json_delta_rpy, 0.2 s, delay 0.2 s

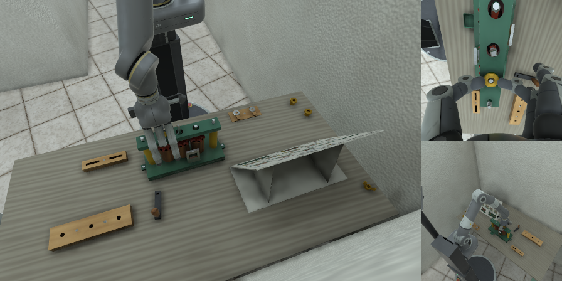R 517 -177 183, 1 1 -100, 99 -14 1, 23, tips 0 -25 159, 30 95 176, 0 21 161, -30 94 176. Base. Camera 976 -217 781, -50 25 -83, 45 89 0

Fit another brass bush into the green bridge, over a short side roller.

{"arm": {"position": {"x": 0.4, "y": 0.3, "z": 10.7}, "grip": 0.17, "thumb": {"thumb_x": 0.0, "thumb_y": -6.1, "thumb_z": 2.1}, "middle": {"middle_x": 0.0, "middle_y": 8.4, "middle_z": 3.0}}}
